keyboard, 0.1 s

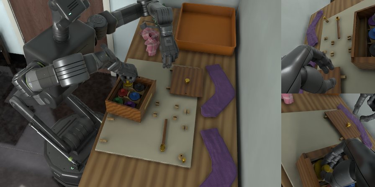R -64 983 962, -3 100 7, 95 1 33, 9, tips 15 33 124, 24 56 126, 6 58 125, -10 43 56, -22 42 51. L 114 911 1002, 0 100 0, -23 0 97, 16, tips 15 -32 124, 24 -63 125, 6 -62 125, -10 -40 66, -21 -39 59. Camera 1074, 0 75 66, 100 0 0

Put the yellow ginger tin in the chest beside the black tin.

R> f2 x9
